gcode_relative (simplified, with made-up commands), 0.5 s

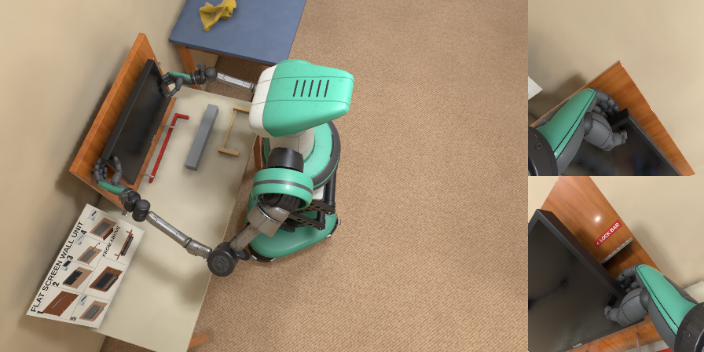R 599 -266 971, 51 85 -12, 86 -49 15, 37, tips 15 20 125, 21 72 125, 4 72 125, -12 74 122, -27 75 109. L 660 142 1129, 27 -96 5, -96 -27 3, 38, tips 15 -20 124, 21 -73 125, 4 -73 126, -13 -73 122, -27 -75 109. Base. Camera 25 576 2302, 6 -35 -93, -99 -13 -2

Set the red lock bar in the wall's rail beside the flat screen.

T1 G91 G1 X-6.3 Y-37.7 Z0.1 A0.0 B0.0 C0.0 S36.6
T2 G91 G1 X3.8 Y29.2 Z0.2 A0.0 B0.0 C0.0 S38.0
